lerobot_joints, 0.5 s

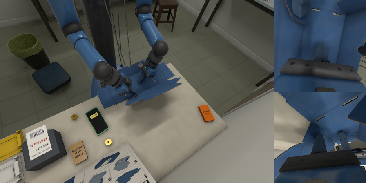R joints -5 0 99 31 -81 -62, 485 -71 849, 24 52 -82, -91 41 -1, 0. L joints -17 1 96 23 -89 107, 426 16 819, 0 -41 -91, -100 2 -1, 0. Torso joints 720. Base. Camera 773 -260 1453, -40 30 -87, 51 86 6
{"right_j1.pos": -4.6, "right_j2.pos": -0.4, "right_j3.pos": 98.8, "right_j4.pos": 30.6, "right_j5.pos": -81.2, "right_j6.pos": -61.7, "right_grip.pos": 0, "left_j1.pos": -17.3, "left_j2.pos": 1.1, "left_j3.pos": 95.6, "left_j4.pos": 23.1, "left_j5.pos": -89.2, "left_j6.pos": 107.3, "left_grip.pos": 0, "t1.pos": 720.0, "forward.pos": 0.0, "left.pos": 0.0, "turn_left.pos": 0.0}

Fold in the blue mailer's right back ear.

{"right_j1.pos": -4.9, "right_j2.pos": 0.1, "right_j3.pos": 98.1, "right_j4.pos": 30.4, "right_j5.pos": -80.8, "right_j6.pos": -61.3, "right_grip.pos": 0, "left_j1.pos": -17.2, "left_j2.pos": 1.2, "left_j3.pos": 93.8, "left_j4.pos": 23.2, "left_j5.pos": -88.3, "left_j6.pos": 106.9, "left_grip.pos": 1, "t1.pos": 719.2, "forward.pos": 0.0, "left.pos": 0.0, "turn_left.pos": 0.0}
